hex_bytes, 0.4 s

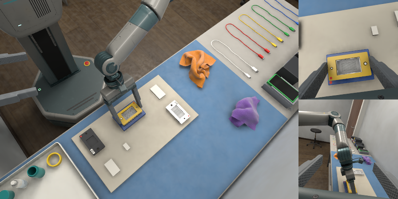R -304 514 309, 88 21 42, 45 -13 -88, 128. L -31 837 328, 29 90 -33, -75 0 -66, 103. Camera 894, 6 90 42, 100 -7 0

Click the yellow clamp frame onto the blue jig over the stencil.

8008008028008008000007FB802811800800800460
